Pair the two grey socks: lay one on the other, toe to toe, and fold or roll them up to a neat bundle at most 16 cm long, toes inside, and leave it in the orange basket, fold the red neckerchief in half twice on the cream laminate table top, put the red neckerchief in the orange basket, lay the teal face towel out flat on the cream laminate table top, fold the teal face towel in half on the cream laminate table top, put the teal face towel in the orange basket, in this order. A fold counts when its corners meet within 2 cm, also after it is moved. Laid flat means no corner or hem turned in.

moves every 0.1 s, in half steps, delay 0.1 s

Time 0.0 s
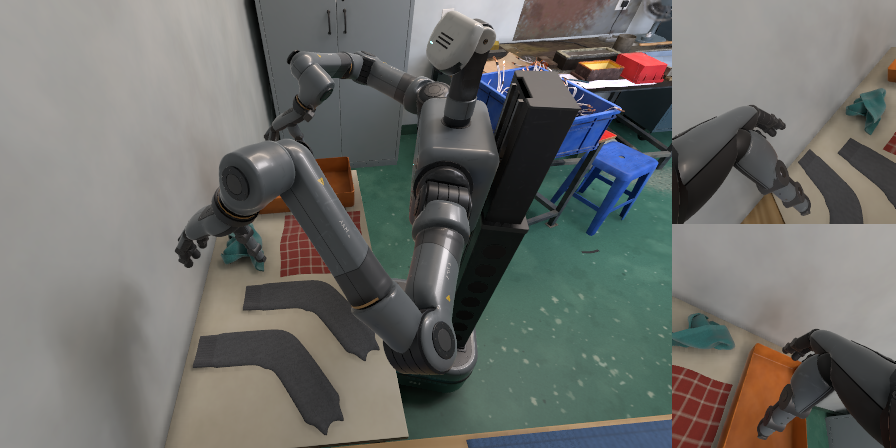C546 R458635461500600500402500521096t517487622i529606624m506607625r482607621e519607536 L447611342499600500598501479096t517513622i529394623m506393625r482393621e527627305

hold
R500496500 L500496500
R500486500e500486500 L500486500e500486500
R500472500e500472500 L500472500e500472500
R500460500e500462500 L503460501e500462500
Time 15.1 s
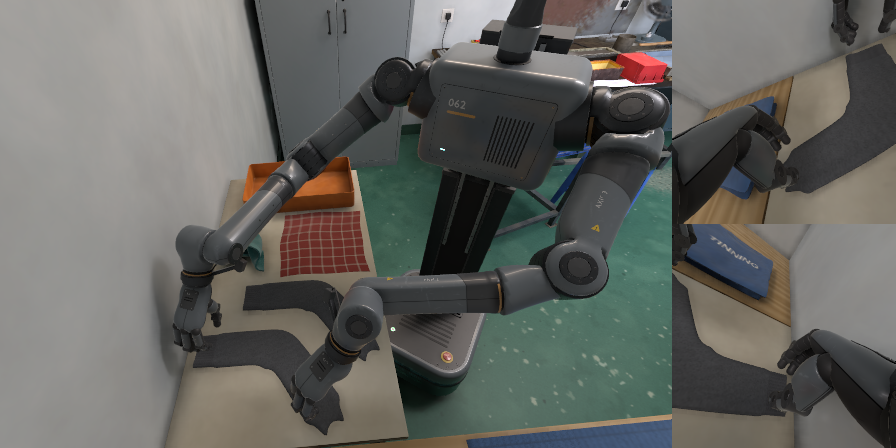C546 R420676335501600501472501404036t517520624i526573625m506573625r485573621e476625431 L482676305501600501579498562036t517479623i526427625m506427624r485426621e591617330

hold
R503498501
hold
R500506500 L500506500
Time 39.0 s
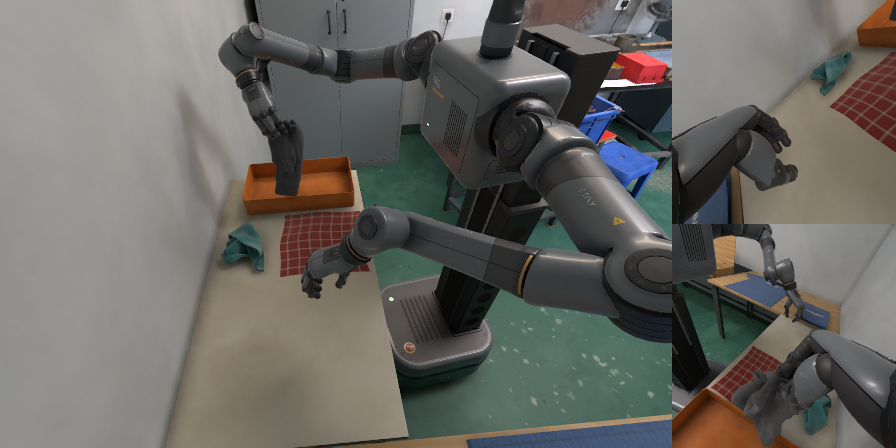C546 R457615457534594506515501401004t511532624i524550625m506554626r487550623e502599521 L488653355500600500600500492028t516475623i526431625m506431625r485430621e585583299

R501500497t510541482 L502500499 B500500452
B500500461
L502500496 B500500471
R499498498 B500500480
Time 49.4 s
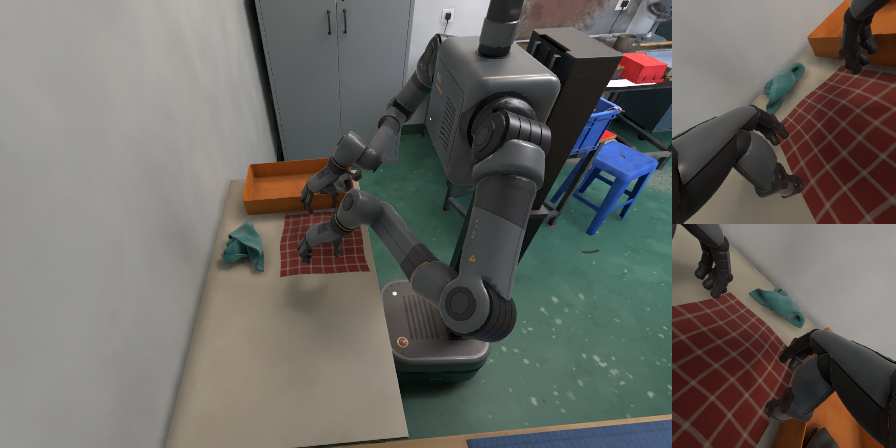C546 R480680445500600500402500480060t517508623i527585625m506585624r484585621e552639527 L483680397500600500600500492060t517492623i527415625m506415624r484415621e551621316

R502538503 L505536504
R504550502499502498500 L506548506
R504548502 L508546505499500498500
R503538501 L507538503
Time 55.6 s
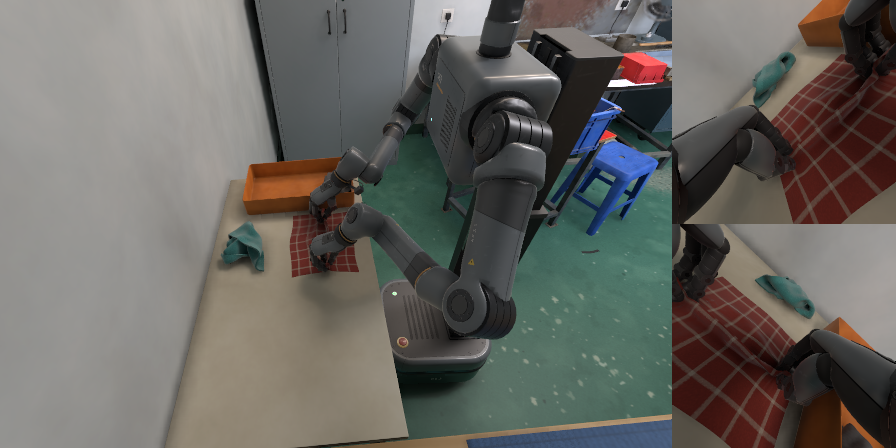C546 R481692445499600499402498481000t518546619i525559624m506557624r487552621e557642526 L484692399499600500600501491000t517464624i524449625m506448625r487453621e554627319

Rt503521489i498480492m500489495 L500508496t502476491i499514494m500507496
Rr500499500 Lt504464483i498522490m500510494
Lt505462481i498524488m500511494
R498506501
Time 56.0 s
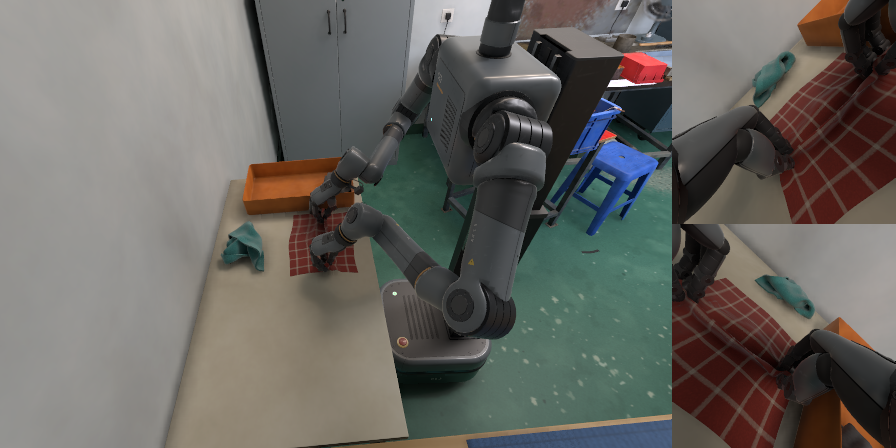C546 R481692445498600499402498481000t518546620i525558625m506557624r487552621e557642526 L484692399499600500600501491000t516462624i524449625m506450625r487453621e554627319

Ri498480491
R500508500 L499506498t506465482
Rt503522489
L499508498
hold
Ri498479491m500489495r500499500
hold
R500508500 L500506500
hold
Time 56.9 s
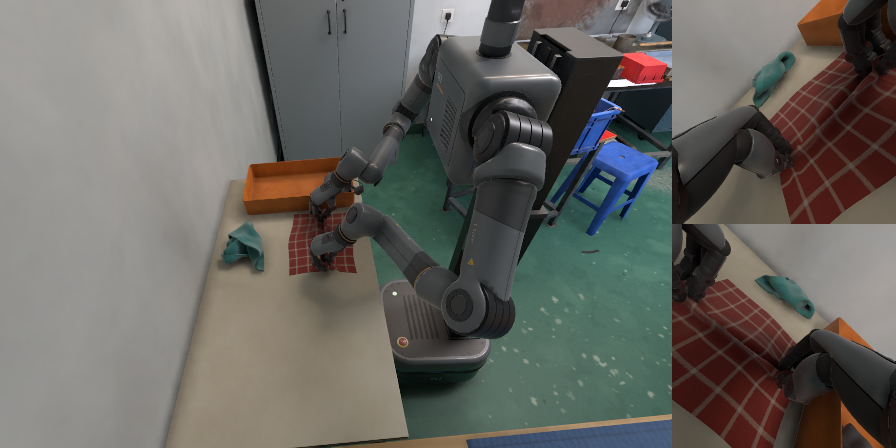C546 R481692445498600499402498481000t517546620i524558625m506556625r487551621e557642525 L484692399499600500600501491000t516461624i524449625m506449625r487453621e554627319

R500506500
L500508500
R500508500m500489495
L500506500
R500508500
hold
R501506497 L500508500
hold
R500508500 L498506501
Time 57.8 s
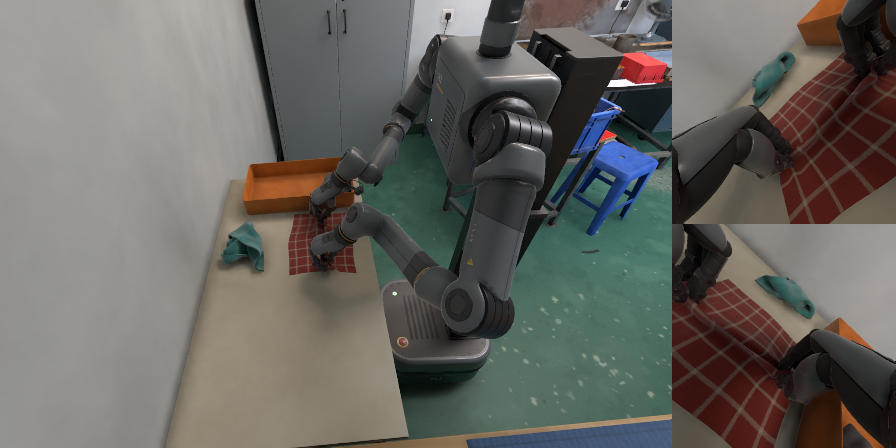C546 R481692445499600499402498481000t517546620i524558625m506556625r487550621e557642525 L484692399499600500600501491000t516461624i524449625m506449625r487453621e554627320

hold
hold
L500506500
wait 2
Lt505467483i498522489m500510494r500499500
Lt503482492i499507497m500499499r499491501
Lt501510500i502483502m500481501r498474502
Lt501529500i503467500m500470501r497464501
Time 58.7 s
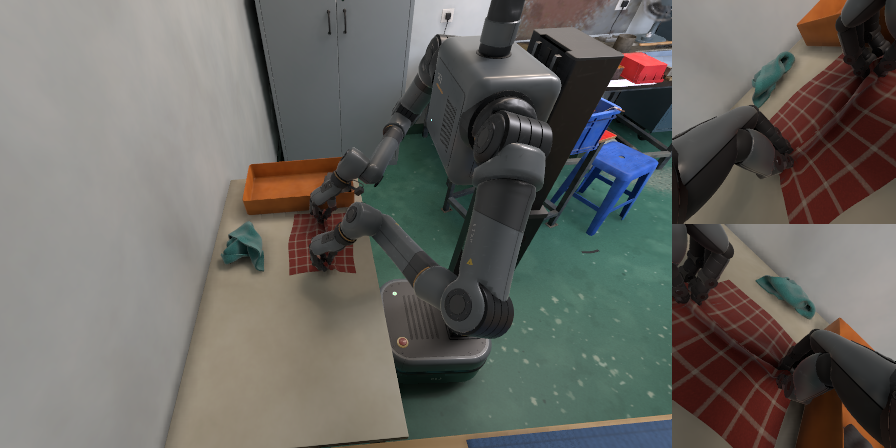C546 R481692445499600499402498481000t517546620i524558625m506556625r487550621e557642525 L484692399499600500600501491000t516461624i524449625m506448624r487451621e553628320

Lt502534500i503466499m500474500r498475499
Lt501526500i503469497m500482499
Lt500511499i502480496m500485498r499494498
Li501492499m500487499
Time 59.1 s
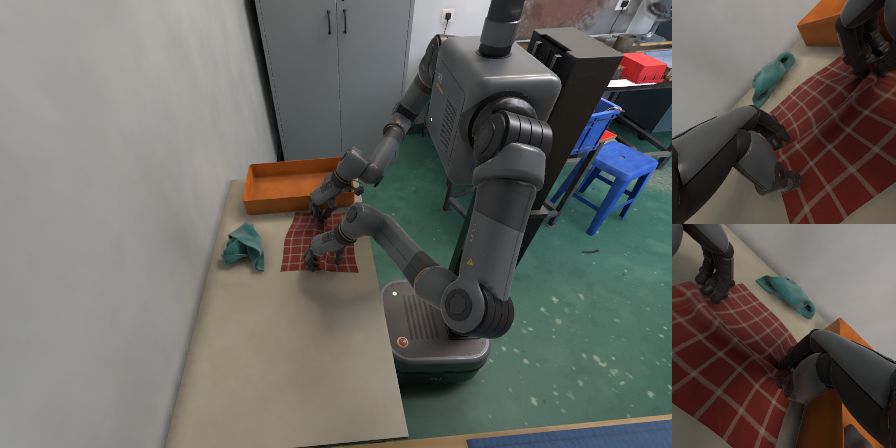C546 R481692445499600499402498481000t517546620i524558625m506556625r487550621e557642525 L484692399499600500600501491054t517489624i527416625m506421624r484419622e554628320

Li500502501m500490499
Li499507502m500497500
Lt499501501m500504501
Lm500506501
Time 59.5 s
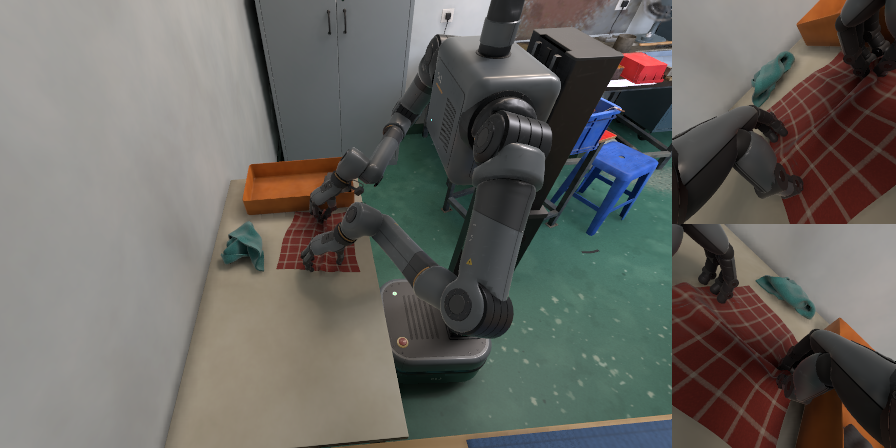C546 R481692445499600499402498481000t517546620i524558625m506556625r487550621e557642525 L484692399499600500600501491065t517492623i527412624m506408623r484415621e553628320

Lm500506501
L502506499t500496500i500503500m500499500r500504500
Lt500491499i500505500m500499500
L499498498t500488499i500506500
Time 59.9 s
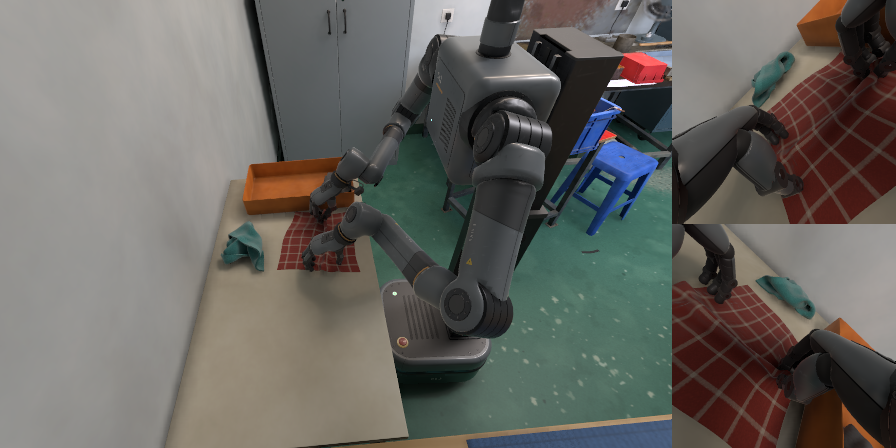C546 R481692445499600499402498481000t517546620i524558625m506556625r487550621e557642525 L484692400499600500600501491061t517492624i527415624m506413624r484415621e553628320

L497492499m500501500r500502500
L498484501t500495500i500504500m500503500r500504500
Rt504522488 L500478500t500510500i500495500r500496500
L500478500
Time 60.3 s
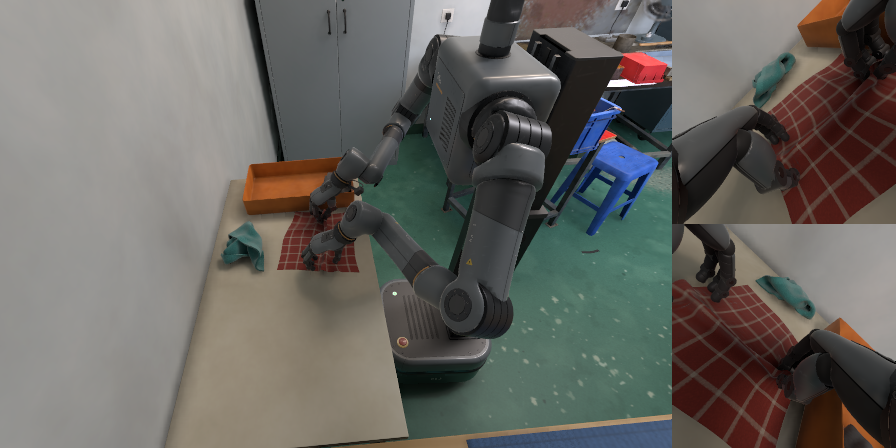C546 R481692445499600499402498481000t517546620i524558625m506556625r487550621e557642525 L484690400499600500600501491047t517481623i526421624m506413624r484419621e553627320

L499488498t500510500
hold
hold
R500500500500500500500
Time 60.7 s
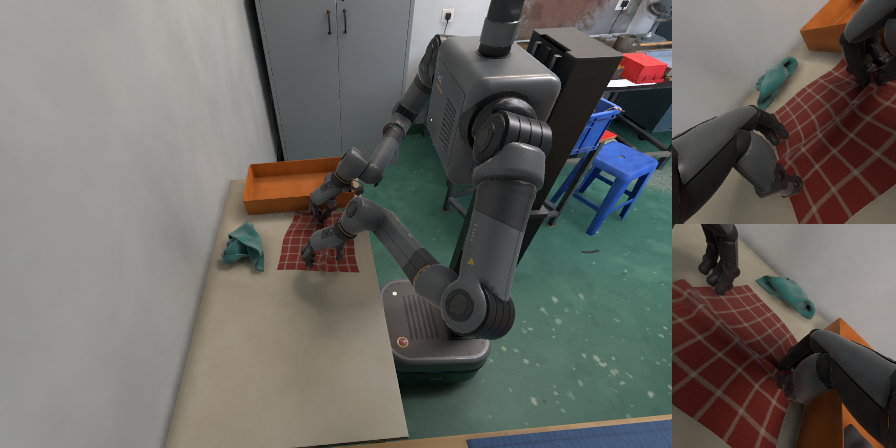C546 R481692445499600499402498481000t517546620i524558625m506556625r487550621e557642525 L484687399499600500600501492059t517491623i527416624m506415624r484415621e553626319

hold
hold
hold
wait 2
L488502500
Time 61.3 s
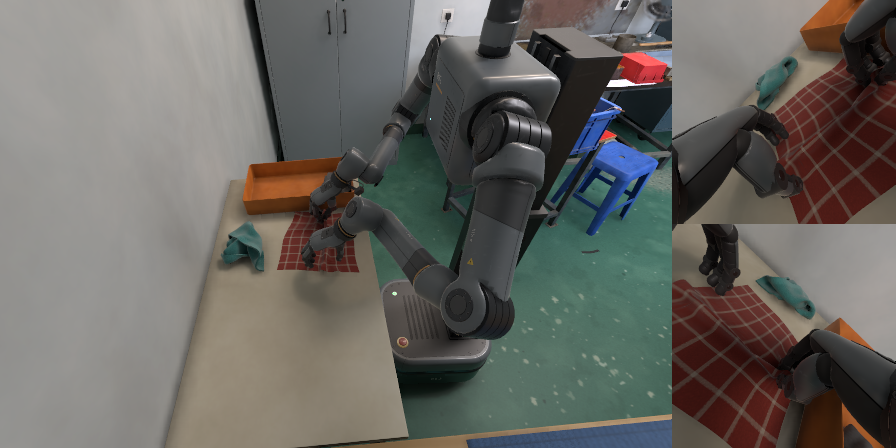C546 R481692445499600499402498481000t517546620i524558625m506556625r487550621e557642525 L484688399499600500600501491060t517492623i527415624m506415624r484415621e553626319

L476506499
L467514500501500502500
L467522500
L479522501
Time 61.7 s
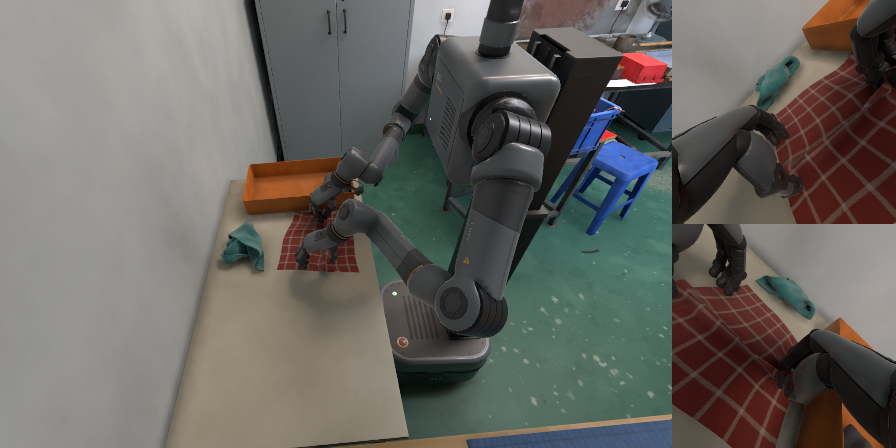C546 R481692445499600499402498481000t517546620i524558625m506556625r487550621e557642525 L479690399499600500600501492060t517492623i527415624m506415624r484415621e551627320

L493518500
L500512500
L502510499
hold
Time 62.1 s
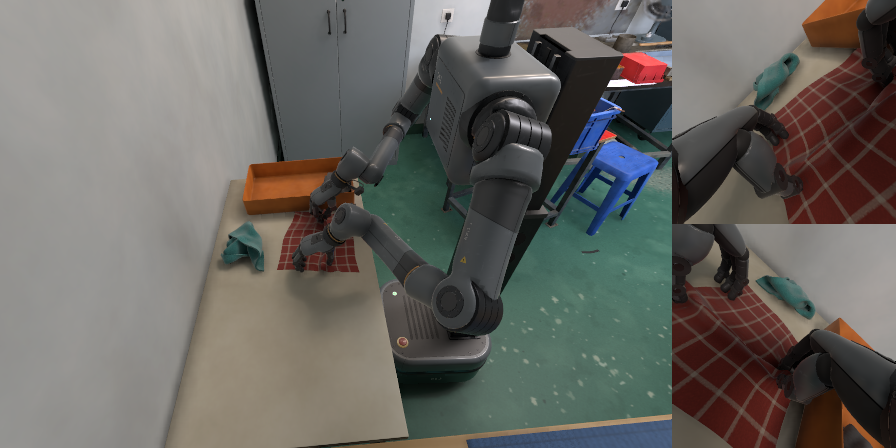C546 R481692445499600499402498481000t517546620i524558625m506556625r487550621e557642525 L477692399498600500600502491060t516492623i527415624m506415624r484415621e550628322

R497502499 Lm500499501
Lt501499501
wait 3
Lt501498500i500502500m500501500r500502500
L504510500t501496500i499506500m500505500r500505500
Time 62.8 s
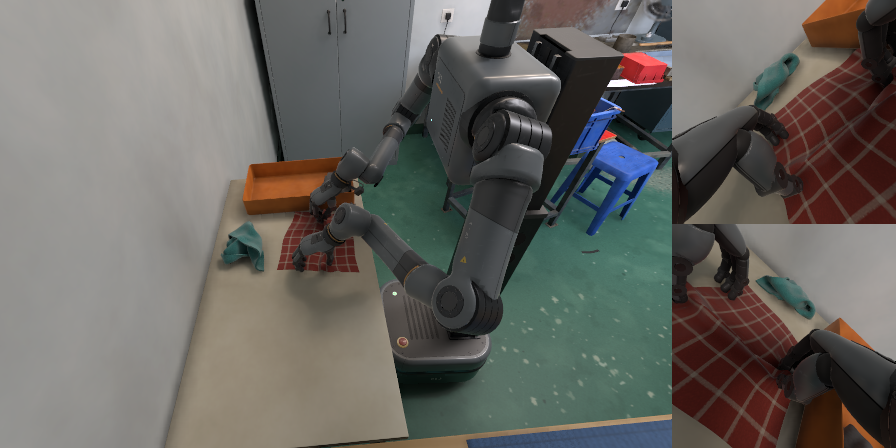C546 R481692445498600499402498481000t517546620i524558625m506556625r487550621e557642525 L477692399499600500600501491060t516492624i527415624m506415625r484415621e550628322

hold
L507508500t501495500i500505500m500505500r500505500
L507508500i500505500m500505500r500505500
L507508500t501495500i500505500m500505500r500505500
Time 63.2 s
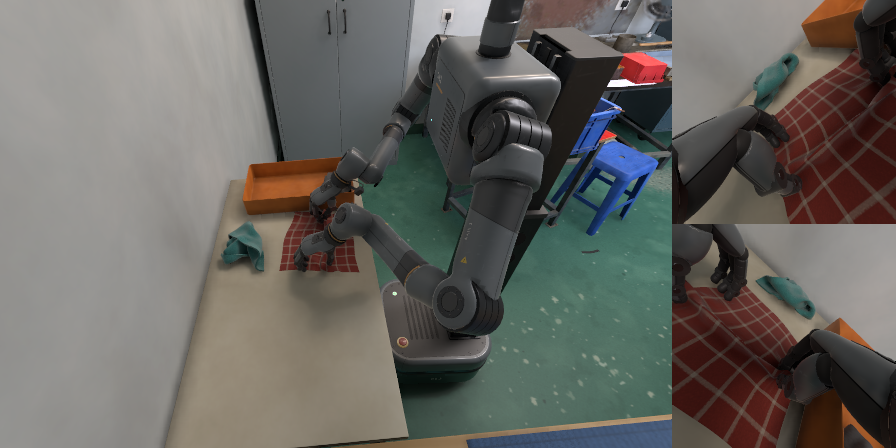C546 R481692445498600499402498481000t517546620i524558625m506556625r487550621e557642525 L477692399499600500600501491052t516489624i526422624m506420625r484420621e551628322

L507508500t501495500i500504500m500505500r500505500
L507508500t501495500i500504500m500505500r500505500
L507508500t501495500i500504500m500505500r500505500
L507508500t501495500i500504500m500505500r500505500
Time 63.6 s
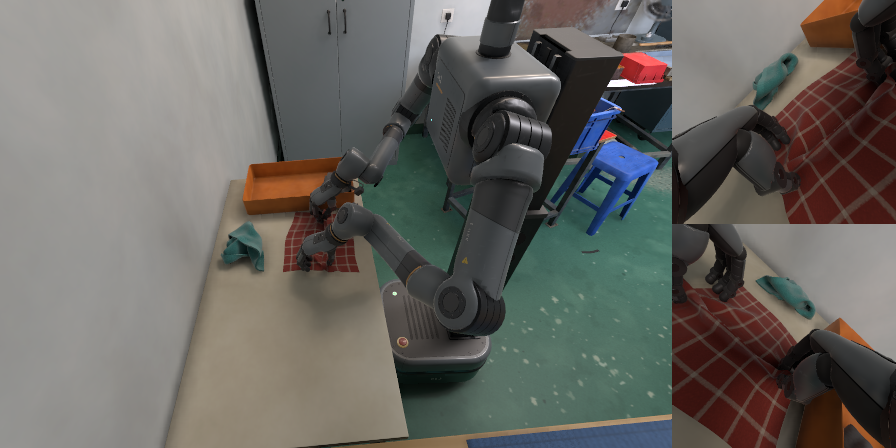C546 R481692445499600499402498481000t517546620i524558625m506556625r487550621e557642525 L478692400499600500600501491043t515486623i526427624m506426624r485426621e551628321

L508508502t501495500i500504500m500505500r500505500
L508508502t502495500i500504500m500505500r500505500
L507508500t502495500i500504500m500505500r500505500
L507508500t502495500i500504500m500505500r500505500
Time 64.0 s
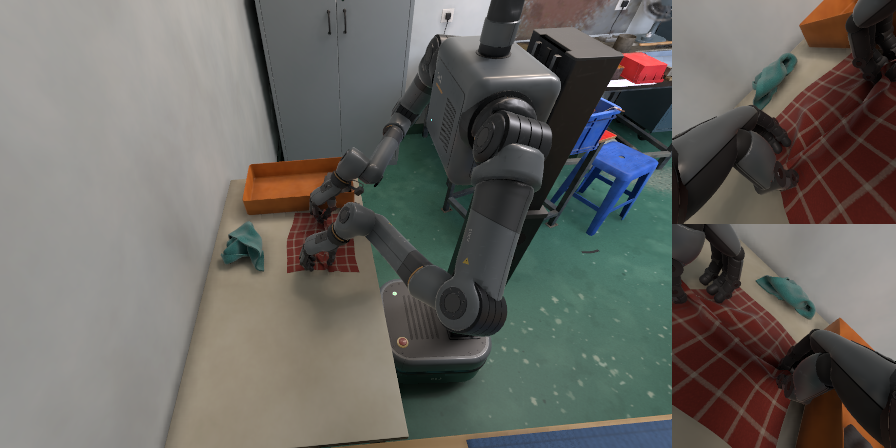C546 R481692445499600499402498481000t517546620i524558625m506556625r487550621e557642525 L479692400499600500600501491034t515482623i526431624m506431624r486432621e552629321

L507508500i500504500m500505500r500505500
L507508500t502495500i500504500m500505500r500505500
L507508500i500504500m500505500r500505500
L507508500t502496500i500504500m500505500r500505500
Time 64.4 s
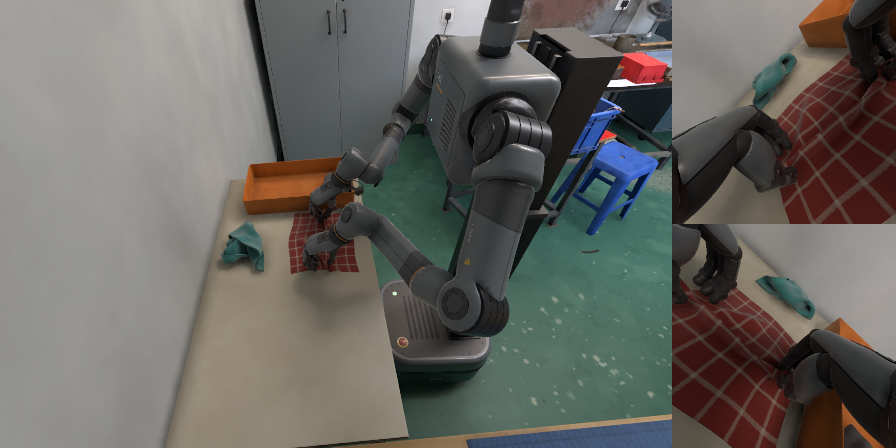C546 R481692445499600499402498481000t517546620i524558625m506556625r487550621e557642525 L481692400498600500600502491025t515478623i525436624m506437624r486438621e553629321

L508508502t502496500i500504500m500505500r500505500
L508508502t501496500i500504500m500505500r500505500
L507508500t501496501i500504500m500505500r500505500
L507508500t501496501i500504500m500505500r500505500
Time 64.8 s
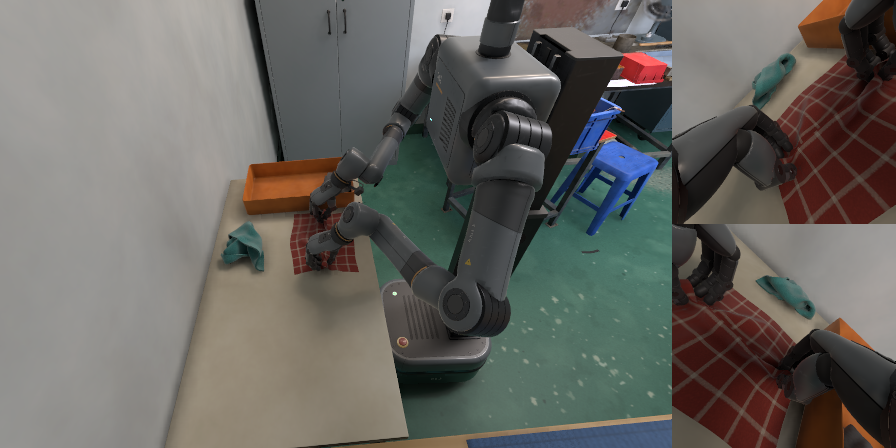C546 R481692445499600499402498481000t517546620i524558625m506556625r487550621e557642525 L482692400498600500600502491015t516473623i525440624m506443624r487444621e553629321

L509508499t501496500i500505500m500505500r500505500
Lt501494500i500505500m500505500r500505500
Lt501495500i500505500m500505500r500505500
Lt501495500i500505500m500504500
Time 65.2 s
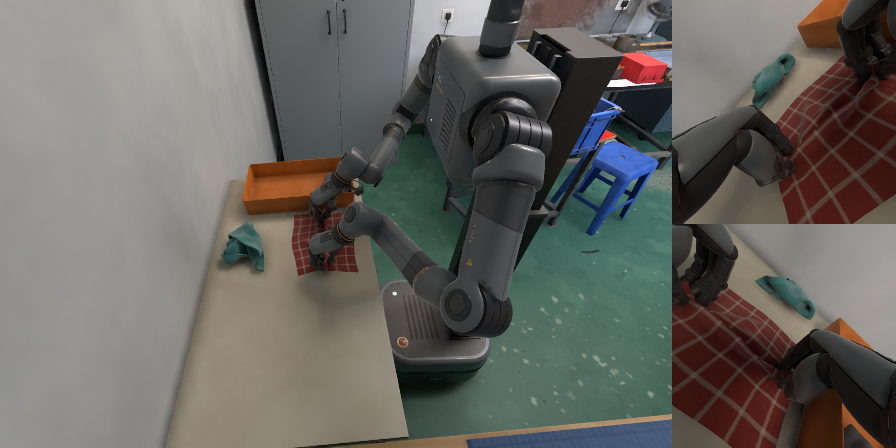C546 R481692445498600499402498481000t517546620i524558625m506556625r487550621e557642525 L483692400498600500600502491004t515469623i524446625m506450625r487450621e554629321

Lt501494500i500505499
Lt501493500i500505499
Lt501492500
Lt502492498m500503499
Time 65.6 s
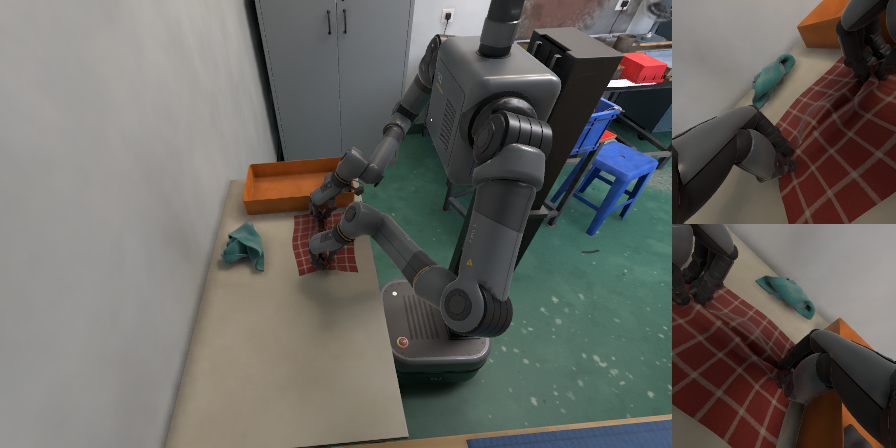C546 R481692445498600499402498481000t517546620i524558625m506556625r487550621e557642525 L483692400498600500600502491000t515467624i524449625m506452625r487453621e554629321

Lt503482494i499509496m500505497
Lt502491497i500500499m500496500r499491502
L502508499t501514501i502477503m500474502r497471503
Lt501534500i503463502m500456501r496461502
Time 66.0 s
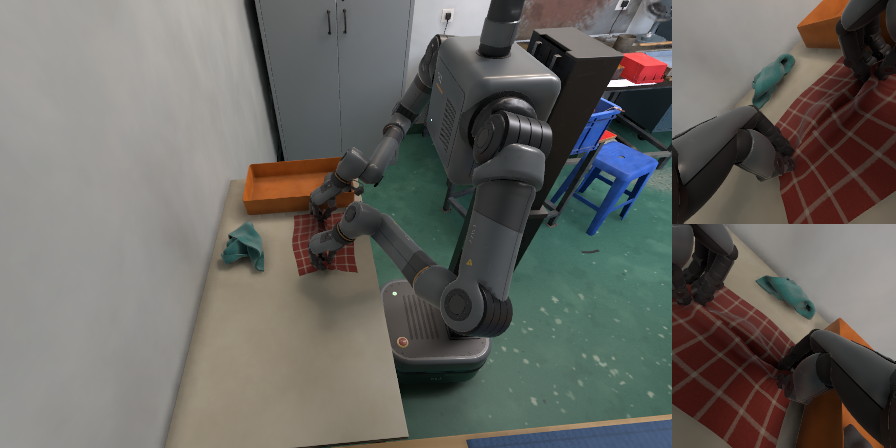C546 R481692445498600499402498481000t517546620i524558625m506556625r487550621e557642525 L483692400498600500600502491000t516464624i524448625m506449625r487449622e554629321

Lt500539500i504460500m500461500r497463499
Lt501532497i503466496m500471497
Lt500514498i503475494m500477495r499489498
L499508498t501507498i501492498m500482496r499494498
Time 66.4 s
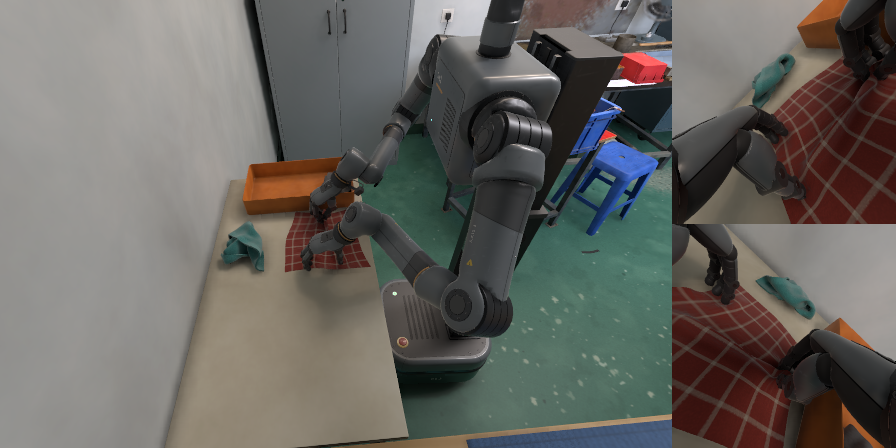C546 R481692445499600499402498481000t517546620i524558625m506556625r487550621e557642525 L483692400498600500600502492079t517502624i528405625m506408624r483408623e554629321

Li500501501
L502506499i499506502m500503501
Lm500509503
Lm500509503
